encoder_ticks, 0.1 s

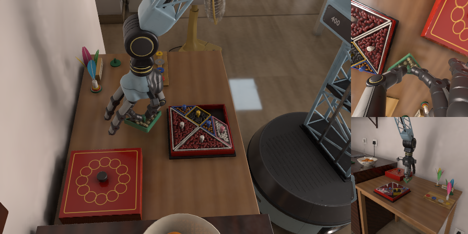R joints 1 51 -6 93 9 34 -13, 796 -57 89, 5 0 -100, 100 4 5, 6, tips 0 -17 175, 30 104 172, 0 12 178, -30 102 173. Torso joints 525. Base. Camera 924 576 818, -23 -61 -76, -94 34 0
2055,2623,1983,3104,2146,2434,1896,6,0,-17,175,30,104,172,0,12,178,-30,102,173,525,0,0,2048

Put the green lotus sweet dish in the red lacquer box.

2111,2569,2054,3186,2074,2406,1703,0,0,-5,170,30,98,175,0,-7,169,-30,96,176,525,0,0,2048
